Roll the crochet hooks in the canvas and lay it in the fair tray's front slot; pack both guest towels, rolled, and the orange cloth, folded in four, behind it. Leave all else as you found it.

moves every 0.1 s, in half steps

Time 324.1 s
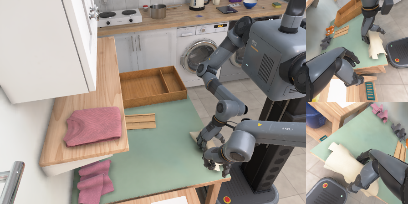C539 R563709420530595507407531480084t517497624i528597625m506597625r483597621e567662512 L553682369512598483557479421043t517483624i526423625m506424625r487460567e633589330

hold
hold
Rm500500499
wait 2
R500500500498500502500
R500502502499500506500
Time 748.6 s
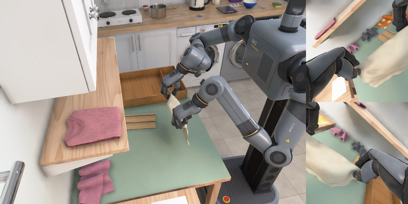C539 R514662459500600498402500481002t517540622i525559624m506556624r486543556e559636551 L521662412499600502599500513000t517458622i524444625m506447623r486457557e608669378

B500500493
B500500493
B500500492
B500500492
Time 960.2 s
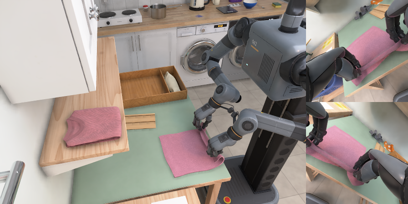C539 R554706446504600497402503481000t517541622i525559624m506556623r486543556e578660543 L562706407502600504598497519001t517461623i524443624m506444623r486457556e671663387

R512508503 L512510503
R510506503 L510508501
R506504501 L506502501
L502500500
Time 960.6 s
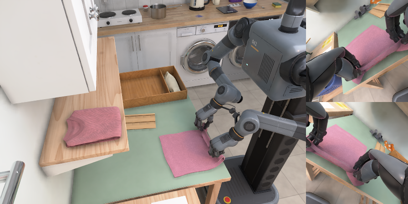C539 R556707447504600497402503481000t517541622i525559624m506556623r486543556e579660544 L564707407502600504598497519001t517461623i524443624m506444623r486457556e674661387

hold
hold
hold
R498500500 L498500500 B499500500
R494500499 L494500499 B497500500
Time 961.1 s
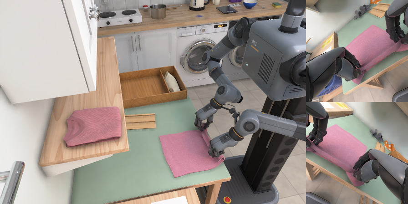C539 R556707447504600497402503481000t517541622i525559624m506556623r486543556e579660544 L564707407502600504598497519001t517461623i524443624m506444623r486457556e673661387

R490500499 L492500497 B495500500
R488500497 L488500497 B494500500
R484500498 L484500498 B492500500
R480498498 L481500496 B490500500
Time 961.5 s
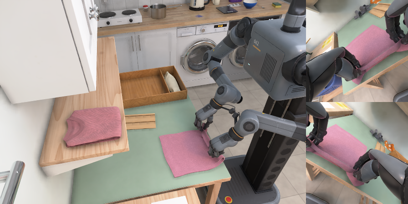C539 R556707447504600497402503481000t517541622i525559624m506556623r486543556e581660544 L563707407502600504598497519001t517461623i524443624m506444623r486457556e673663388

R477498496 L477500496 B489500500
R476500497 L476498497 B488500500
R473500495e483492496 L473498495 B486500500
R471500495 L471500493 B485500500
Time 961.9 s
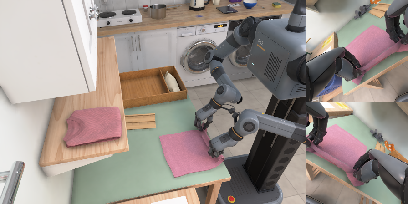C539 R556707447504600497402503481000t517541622i525559624m506556623r486543556e583659544 L563707407503600504598497519001t517461623i524443624m506444623r486457556e673666388

R469498495 L469500493 B485500500
R469498495 L469500495 B485500500
R467500495 L469500495 B484500500
R469500495 L469500493 B484500500
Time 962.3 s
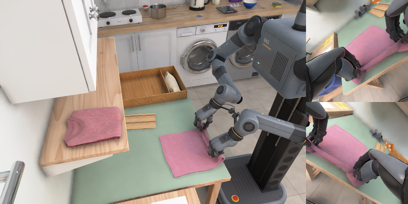C539 R556707447504600497402503481000t517541622i525559624m506556623r486543556e587658543 L563707407503600504598497519001t517461623i524443624m506444623r486457556e673669389

R469498495 L469500493 B484500500
R469500495 L469500495 B485500500
R469500495 L471500495 B485500500
R471500495e485492493 L473500495 B486500500
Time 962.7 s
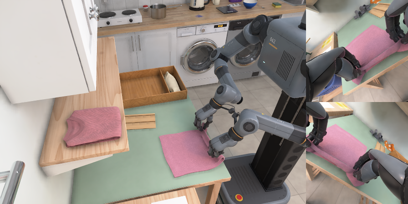C539 R556707447504600497402503481000t517541622i525559624m506556623r486543556e592657543 L563707407503600504598497519001t517461623i524443624m506444623r486457556e673671390

R476500497e485492493 L475500495 B487500500
R477500496 L477500496 B489500500
R479500496 L479500496 B490500500
R482500498 L481500496 B492500500
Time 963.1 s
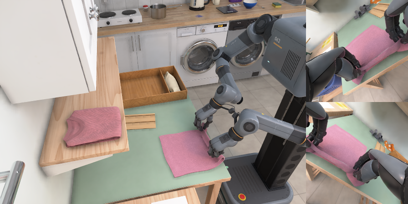C539 R556707447504600497402503481000t517541622i525559624m506556623r486543556e594656542 L563707407502600504598497519001t517461623i524443624m506444623r486457556e673673390

R486500497 L486500497 B493500500
R490500499 L492500497 B495500500
R494500499 L496500498 B497500500
hold
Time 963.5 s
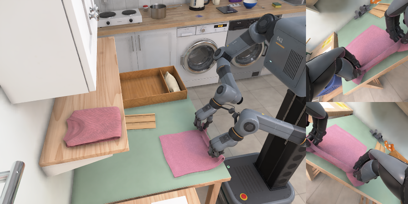C539 R556707447504600497402503481000t517541622i525559624m506556623r486543556e596656542 L563707407502600504598497519001t517461623i524443624m506444623r486457556e673673391

L498500500
hold
hold
hold
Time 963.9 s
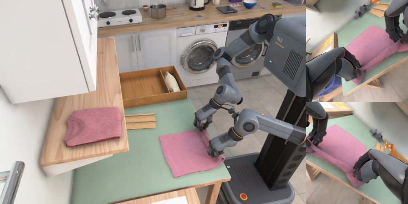C539 R555707446504600497402503481000t517541622i525559624m506556623r486543556e596656542 L563707407502600504598497519001t517461623i524443624m506444623r486457556e673673391

R502494500 L502494500
R502488500 L502488500
R502482500 L502482500
R504478502 L504478502
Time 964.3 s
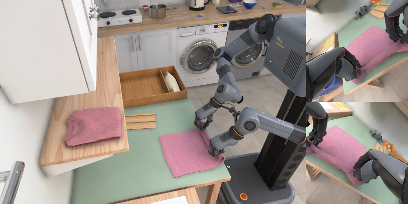C539 R556705446504600497402503481000t517541622i525559624m506556623r486543556e596656542 L563705407502600504598497519001t517461623i524443624m506444623r486457556e672673391

R506474501 L506474501
R508472501 L508474501
R510476503 L510476501
R512482503 L512482503
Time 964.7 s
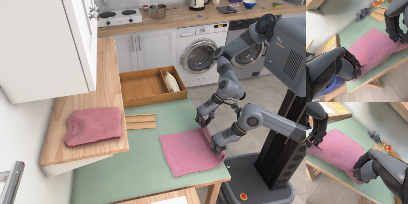C539 R558699447504600497402503481000t517541622i525559624m506556623r486543556e595655543 L565699407502600504598497519001t517461623i524443624m506444623r486457556e673673391

R512492503502500498500 L514492503502500498500
R514500503502500496500 L514500503502500496500
R519508504501500494500 L516506502501500494500
R519512504501500494500 L519512504501500494500
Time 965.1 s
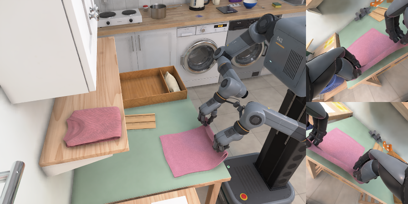C539 R561699448507600498402506481000t517541622i525559624m506556623r486543556e596656543 L568699408505600505598494519001t517461623i524443624m506444623r486457556e675673391

R519516504 L519516504499500494500
R518518502500500496500e505500506 L519518504500500496500
R514520503 L516520502502500496500
R512520503502500496500 L512520503
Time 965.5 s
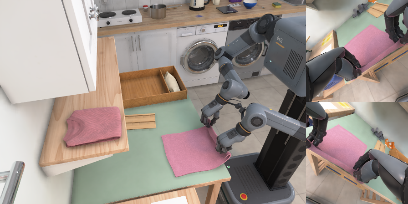C539 R565702448509600498402509481000t517541622i525558624m506556623r486543556e598656544 L572703409508600505598491519001t517461623i524443624m506444623r486457556e678672391

R510516503 L508516501
R506512501 L506512501500500498500
R504506502 L506506501
hold
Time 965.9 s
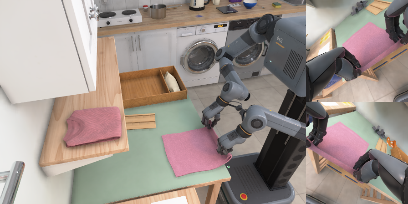C539 R566705449511599499402510481000t517541622i525558624m506556623r486543556e599657544 L574705409510599505598489519001t517461623i524443624m506444623r486457556e679671392

L500500500
hold
hold
R498500500500500496500 L498500500502500498500
R496500498501500492500 L498500498501500494500
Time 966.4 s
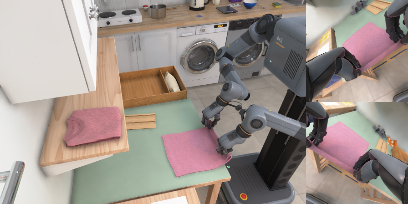C539 R566705449513599499403512481000t517541622i525558624m506556623r486543556e599657544 L574705409511599506597488519001t517461623i524443624m506444623r486457556e679672392

R494500499503500490500 L496500498501500488500
R492500499503500486500 L492502499502500484500
R490502499504500479500 L490502497504500481500t502482493
R490502497505500475500 L490500497506500477500
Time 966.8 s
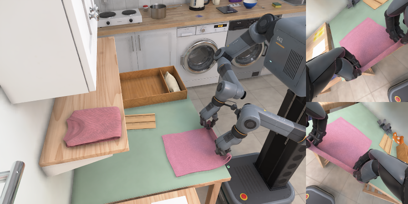C539 R565706448525597502405525482000t517541622i525558624m506556623r486543556e597656542 L573706409523597508595475519001t517462623i524443624m506444623r486457556e672673392

R488502497505500473500 L488502497505502473500
R486504497505500469500 L486504497507502469500
R486504497505500467500 L486504499507500467500
R486504497507500469500 L486504497507500469500e432496487
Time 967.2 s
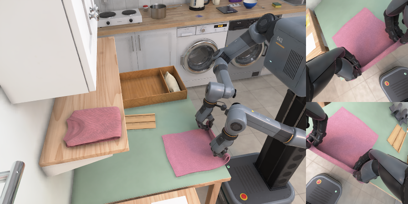C539 R563706448547588505413547483000t517541622i525558624m506556623r486543556e593655537 L571706409545588513587453516001t517462623i524443624m506445623r486457556e658675393

R488504497505500471500 L486504497505500471500e439492472
R488504497505500473500 L488504497505500473500e444490482
R488506497505500475500 L488506497505500475500i499509497e452492499
R488508497504500477500 L488508499504500477500
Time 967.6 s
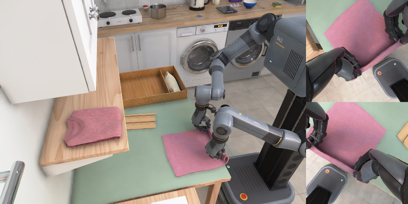C539 R561707447564577509425564486000t517541622i524558624m506556623r486543556e589654531 L568707408562577516576436514001t517462623i524444624m506445623r486457556e645673390

R488510497504500477500 L488510499504500477500
R490510499504500477500 L488510499506500477500e457488494
R490510499504500479500 L490510497504500479500e461488492
R492510497504500481500t502515494 L492510497502500484500e468488497
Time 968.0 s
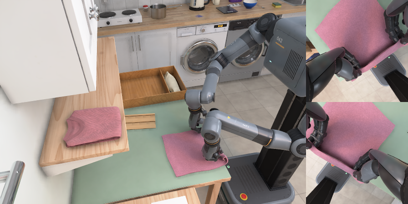C539 R559709447576565511437576488000t517541622i524557624m506556623r486543556e586653524 L566709408574565518564424512001t517462623i524444624m506445623r486457556e636670389

R494508499503500486500 L492508499503500486500m500506498e472490497
R494506499503500490500 L494506501503500488500i499509497e475490493
R496506500501500492500 L496504500503500492500
R498504500501500494500 L498504498502500496500t502480493
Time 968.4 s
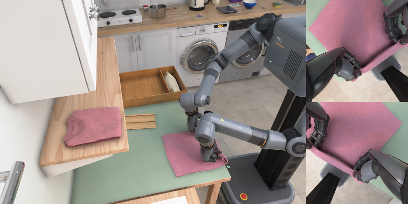C539 R558710447581558512443581489000t517540622i524557624m506555623r486543556e584652520 L565710408579558519557419511001t517463623i524444624m506445623r486457556e630668388

R498502500 L500502498500500498500t502480492e495496492
hold
L500500500500500500500i499510496m500506497
hold
hold
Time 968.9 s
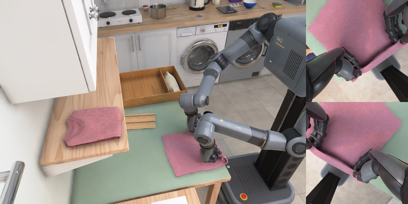C539 R558710447581558512443582489000t517540622i524557624m506555623r486543556e584652519 L565710408579558519557418511001t517463624i524444624m506445623r486457556e630668388

L500504500
L498506500
R498500500 L496504500
R494502501 L494502501
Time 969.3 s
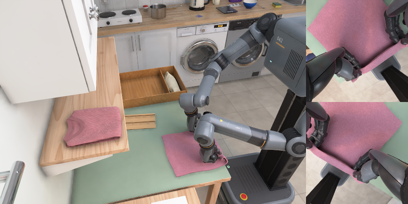C539 R557710447581558512443582489000t517540622i524557624m506555623r486543556e584652519 L565711408579558519557419511001t517463624i524444624m506446623r486457556e629668388

R490502499 L490502499
R486500497 L488502497
R486500497 L488502497
R490500497t502514495i499493498m500496498 L490502497i499509497
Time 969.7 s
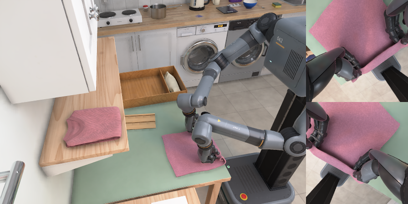C539 R555710447581557512443582489000t517540622i524557624m506555623r486543556e583651517 L562711407579558519557419511001t517463624i524444624m506446623r486457556e627667388

R494498497498500502500t501511496i500495498m500498499 L492500497500500502500t501485495i499507498m500503499r500501502
R496496498499500506500t501509497i500496499 L496496498498500504500t500495498i500501499m500498501r500501505
R498494500499500506500t501506498i500497499m500499500r500499502 L498492498499500506500t500503500i500496500m500494502r500502509
R498492500499500506500t500498500i500501500m500503501r500499505 L498488498499500506500i500497500m500496502r500501508
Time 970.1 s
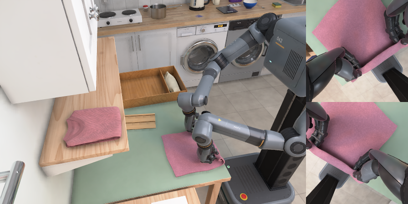C539 R554709446579561511441580489000t517540622i524558624m506556623r487542558e583651518 L561710407577561518560421511006t517464624i525442624m506442624r487459563e628667387

R498492498499500508500t500491501i500505501m500507502r500497507 L498488498499500506500t500507500i501493500m500492501r500501505
R496494498499500508500t500493501i500503501m500505501r500498507 L498492500499500508500t500503500i500497500m500497500
R494496499497500508500t500491501i501506501m500506501r500500506e497494512 L494496501499500510500t500505500i500495500m500495500
R492498499497500510500t500496500i500502500m500502500 L490498499497500510500t500502500i500498500m500498500
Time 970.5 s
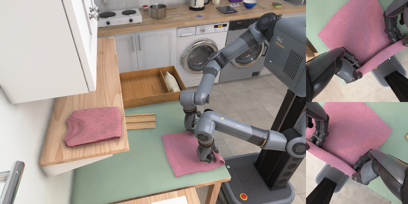C539 R553708446575566510435575487016t517531623i525563625m506563625r487540566e583650520 L560708407573566518565425512017t517470624i525437624m506436625r487460566e629667387

R488498497497500512500t500496500i500504500m500504500 L488498497497500510500t500503500i500497500m500497500
R486498499499500512500i500502500m500502500 L486498497497500512500t500502500
R488498499497500512500t500497500i500503500m500503500 L490498497497500512500t500503500i500497500m500497500
R492498497497500512500i500502500m500502500 L492498497497500512500
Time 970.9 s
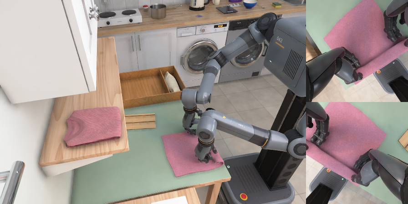C539 R550708445568573509428568486022t517528623i525566625m506566625r487541567e583650522 L557708406567573516572431514022t517472624i525434624m506433625r487460566e630667386

R498496500496500521500t500497500i500503500m500503500 L498496498496500519500t500503500i500498500m500498500
R504490500495500527500 L504492500495500527500i500498500m500498500
R508484501495500529500t500497500i500502500m500502500 L510484499495500531500t500502500i500498500m500498500
R510480499495500531500i500502500m500502500 L510480499495500531500t500502500i500498500m500498500
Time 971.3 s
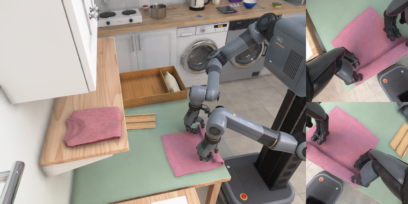C539 R550706445552585506416552484027t517525623i526569625m506569625r487541567e585651528 L557706406551585513584448516027t517475624i526431624m506431625r487460566e638669384

R510480499495500531500t500498500i500502500m500502500 L510480497493500531500t500503500i500498500m500498500
R510482499493500529500t500498500i500502500m500502500 L510482497493500529500i500498500m500498500
R512486501493500529500t500498500i500502500m500502500 L512486499495500529500t500502500i500498500m500498500
R512490501495500531500t500497500i500502500m500502500 L512490499495500531500t500502500i500498500m500498500
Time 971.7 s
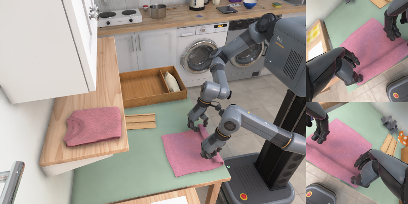C539 R551703445531595502407531482032t517523623i526571625m506571625r487541567e589653535 L559703405530595509593469518032t517477623i526429625m506429625r487460566e650671382

R512494501495500531500 L514494499495500531500t500502500i500498500
R514498501493500531500t500498500i500502500m500502500 L514498501493500531500t500502500i500498500m500498500
R514500501493500531500 L514500501493500531500
R514502503495500531500t500498500e516506520 L514502501493500531500t500502500i500499500
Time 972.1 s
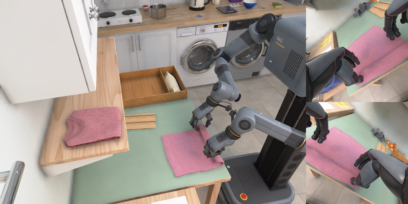C539 R553702445508600498402507481036t517521623i526574625m506573625r487541567e593655540 L561702405506600505598493518036t517479623i526427625m506426625r487460566e665671381

R516502502495500531500i500501500m500501500e516506516 L516502500495498531500i500499500m500499500
R518504502493500531500i500501500m500501500e522508516 L518504500495500531500t500502500i500499500m500499500
R520506500493500531500m500501500 L520504500493500531500i500499500
R520506502495500531500t500498500i500502500m500502500 L520506500493500531500t500502500i500498500m500498500
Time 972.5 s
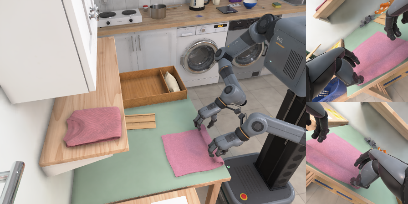C539 R557703445484598493403483481039t517519623i526575625m506575625r487541567e598656543 L564703405483598500597517518039t517481623i526425625m506425625r487460566e680669382

R518508502495500533500 L520508502493500533500
R521510504493500531500 L518510502493498533500
R523512504493500531500 L520512502495498531500
R521512504495500529500 L520514502495500529500e557486560
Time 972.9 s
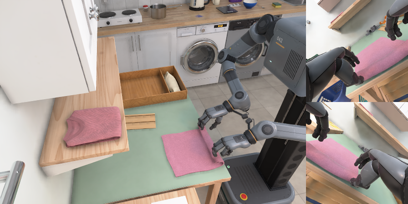C539 R560705446461592489410460483042t516518623i526576625m506576625r487541567e603659545 L568705405460592496590540517042t517482623i526424625m506424625r487460566e694665391

R512508501496500519500 L514510501496500519500
hold
L498502498
hold
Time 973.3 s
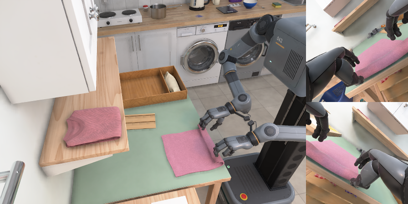C539 R561706446456589488412455484042t516518623i526576625m506576625r487541567e604660545 L569705405455589495588545517042t517482623i526424625m506424625r487460566e699664397

hold
hold
R502504502 L502506502
R502510502500500502500i500501500m500501500 L502512502500500502500t500501500i500499500m500499500
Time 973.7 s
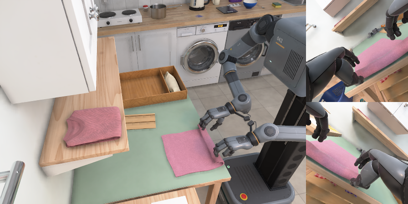C539 R561706446456589488412455484042t516518623i526576625m506576625r487541567e604660545 L569706406455589495588545517042t517482623i526424625m506424625r487460566e699664397

R502516504e498498500 L504516502
R504518504500498502500t500499501 L504518502500500504500
R504518502500498504500 L502520502e502500522
R502520502t500499500 L502522502498500502500e501502512
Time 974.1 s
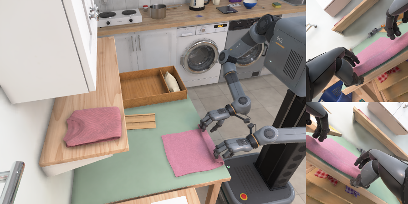C539 R562710446454588488414453483044t516516624i526577625m506577625r487541567e605660545 L569710406453588495587547517044t516483623i526423625m506423625r487460566e700664402

R500520500 L502520500e499502508
R500518500498502502500 L502518500500500502500e498500504
R500514500 L500514500e498500500
R500510500 L500508500e498502496
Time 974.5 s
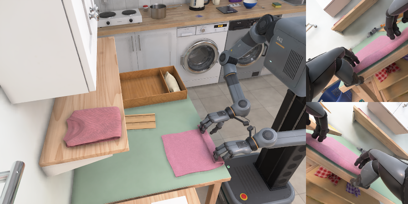C539 R562714446453587487414451484044t516516623i526577625m506577625r487541567e605661544 L570714406452588495586548517044t516483623i526423625m506423625r487460566e700664404

R500506500 L500506500e499502490
Le499500488
R502502500
hold
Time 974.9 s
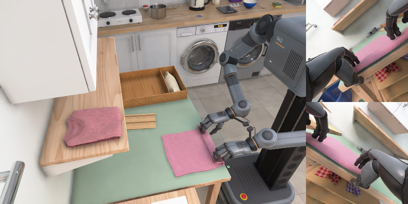C539 R562714446453587487414452484044t516516623i526577625m506577625r487541567e605662543 L570715406452588494586548517044t516483623i526423625m506423625r487460566e699664402

R500500500
Lm500500499
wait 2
R500502500502498498500 L498502500
Rt501501500i500499500 L498502500500500498500t500499500i500501500m500501500
